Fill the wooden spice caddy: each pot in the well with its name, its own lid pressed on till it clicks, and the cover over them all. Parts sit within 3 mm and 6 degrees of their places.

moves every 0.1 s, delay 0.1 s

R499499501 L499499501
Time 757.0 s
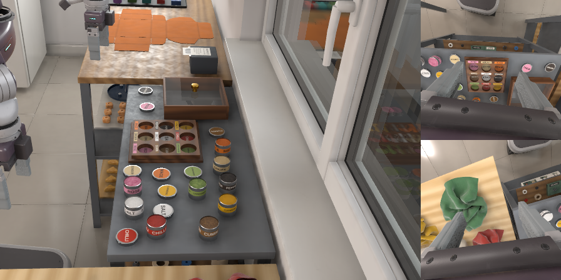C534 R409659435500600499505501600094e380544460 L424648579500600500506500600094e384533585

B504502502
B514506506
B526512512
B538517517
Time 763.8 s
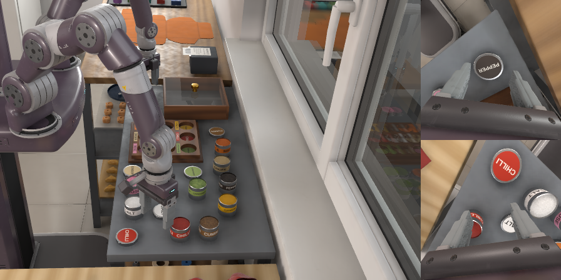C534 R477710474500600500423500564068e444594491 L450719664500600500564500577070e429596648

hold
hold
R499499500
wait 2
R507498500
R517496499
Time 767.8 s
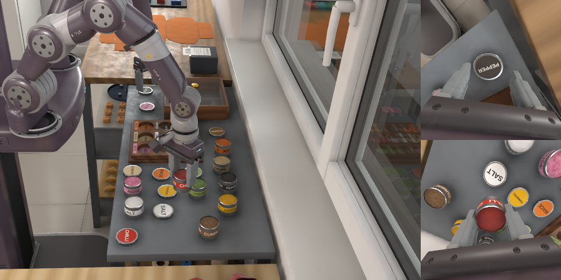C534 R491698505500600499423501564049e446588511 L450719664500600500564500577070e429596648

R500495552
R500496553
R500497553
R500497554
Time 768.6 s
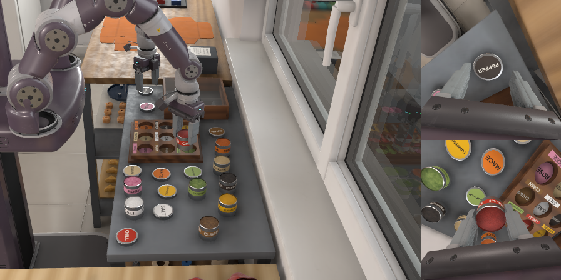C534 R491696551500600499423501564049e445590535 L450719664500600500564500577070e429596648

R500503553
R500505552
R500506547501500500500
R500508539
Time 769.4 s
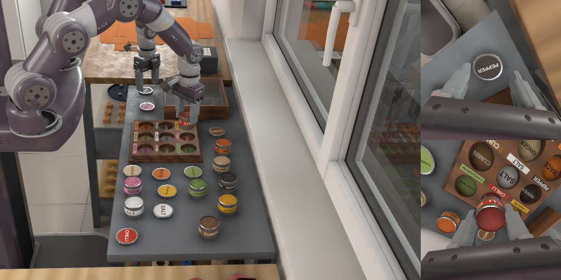C534 R491700580500600500423500564049e446599551 L450719664500600500564500577070e429596648

hold
hold
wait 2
R499499498
hold
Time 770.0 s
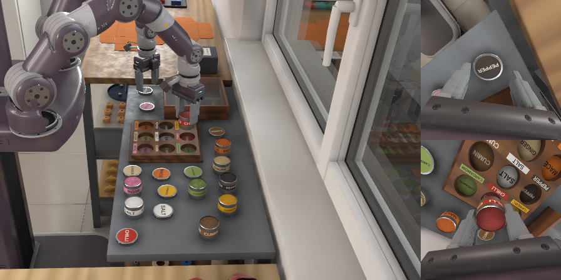C534 R491700580500600500423500564049e446599551 L450719664500600500564500577070e429596648

hold
hold
R502511501
R504522503
R503523502
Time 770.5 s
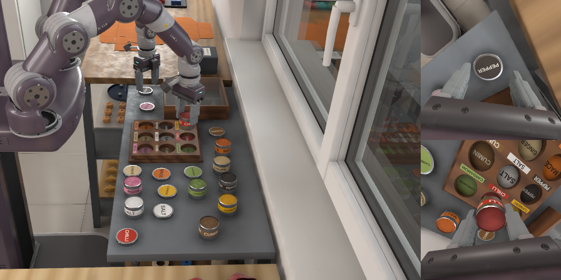C534 R492703580500600500423500564049e448602553 L449719664500600500564500577070e429596648

R500518500
R499512499
R499510499
R499508499
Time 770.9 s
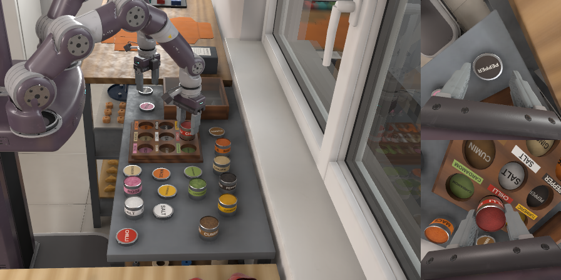C534 R493711581500600500423500564049e450607554 L450719664500600500564500577070e429596648

R499507499
R499504499
hold
hold
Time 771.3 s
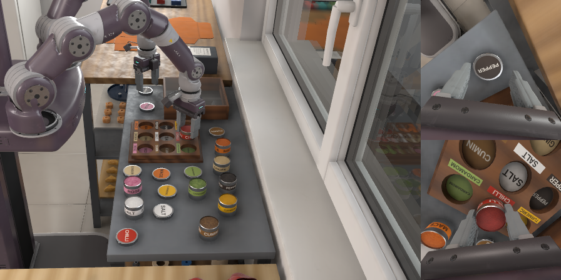C534 R493714581500600500423500564049e451608554 L450719664500600500564500577070e429596648

R499501499500500500520
hold
hold
hold
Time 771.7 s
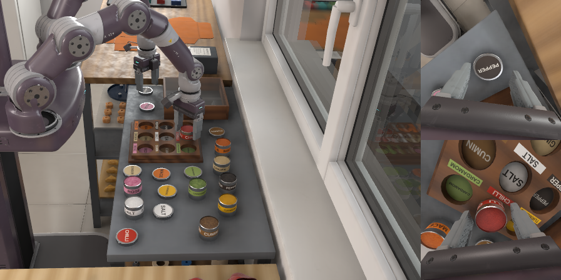C534 R493714581500600500423500564069e451608554 L450719664500600500564500577070e429596648

R499493499
R499483499
R502474495500504500500
R507469487500509500500
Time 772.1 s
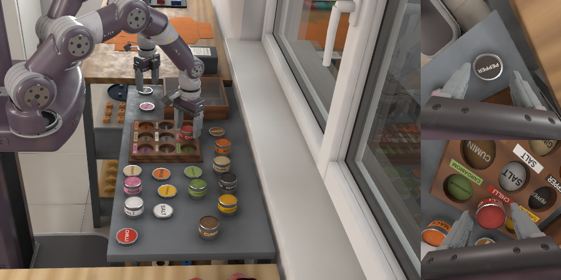C534 R493710581501600500424500565069e449604553 L450719664500600500564500577070e429596648

R514471478500514500500
R519481469500517501500
R522491464500519501500
R523497462500519500500
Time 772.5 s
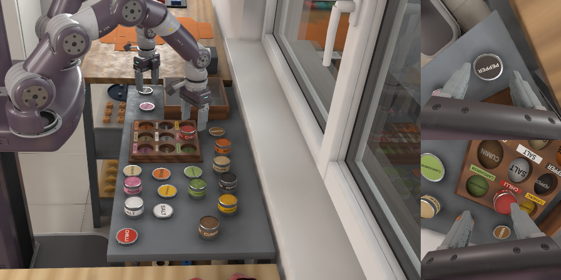C534 R500700570500600500440500580069e451600545 L450719664500600500564500577070e429596648

R523501462499518500500
R523504462499518500500
R523507462500519500500
R522509463500519499500
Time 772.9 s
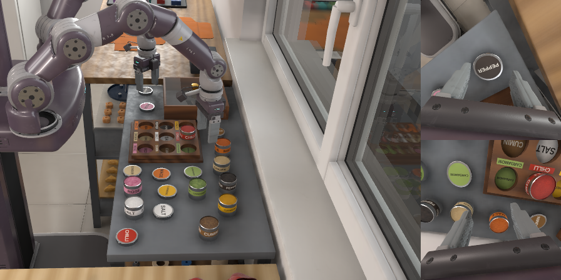C534 R510701555499600500464500593069e458604536 L450719664500600500564500577070e429596648

R519511468499518499500
R514512476499516499500
R509510485500511499500
R503505494500505499500
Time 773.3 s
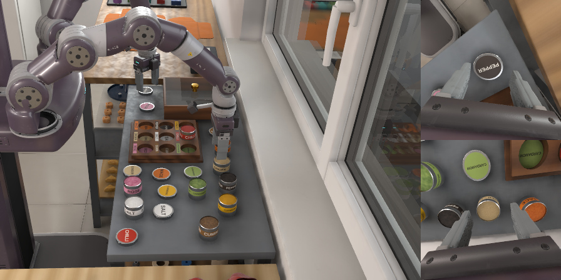C534 R518706542500600500489500599069e463610531 L450719664500600500564500577070e429596648

hold
hold
hold
R501507501
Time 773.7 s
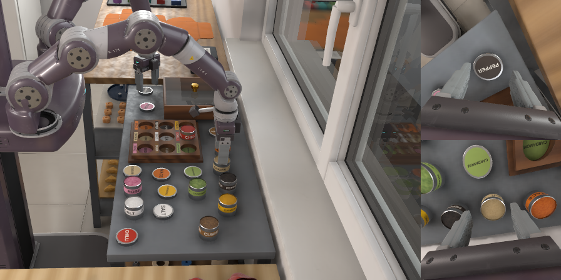C534 R519707542500600500491500600069e463610531 L450719664500600500564500577070e429596648

R503516503
R501519503
R500516501500500500500
R499512499
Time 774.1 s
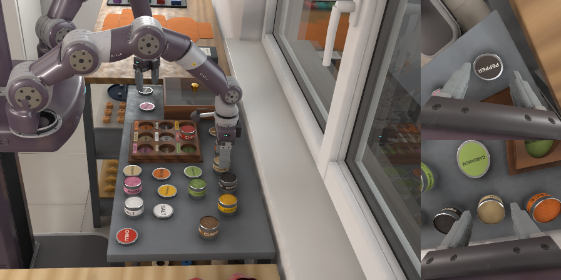C534 R520713543500600500491500600069e465616532 L450719664500600500564500577070e429596648

R499508499
hold
hold
R499499499
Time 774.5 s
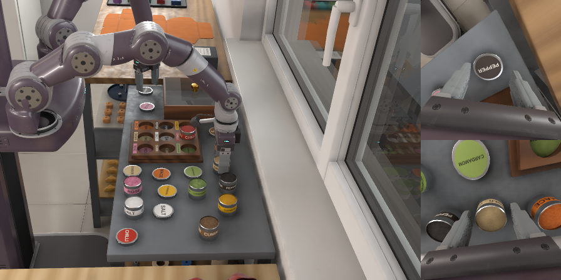C534 R520716543500600500491500600069e465617532 L450719664500600500564500577070e429596648

hold
R499499499500500500460
R499499499500500500460
R499499500500500500460
R499499500500500500490
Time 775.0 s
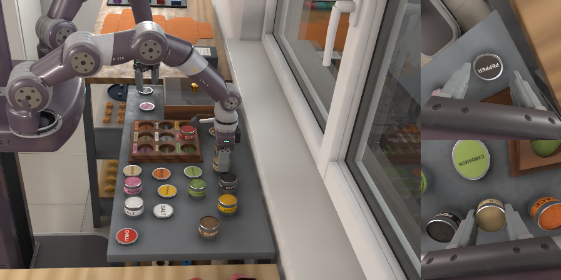C534 R520716543500600500491500600049e465617532 L450719664500600500564500577070e429596648

R499497499500500500490
R499487499500500500490
R497475501500499500500
R484470509500496500500
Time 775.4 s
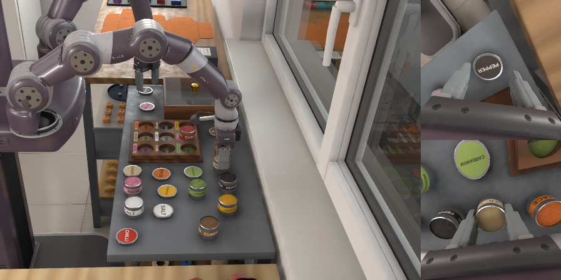C534 R519711543500600500491500600049e464614532 L450719664500600500564500577070e429596648

R470472517500493500500
R461479522500488500500
R457485524500484501500
R456489524500483501500
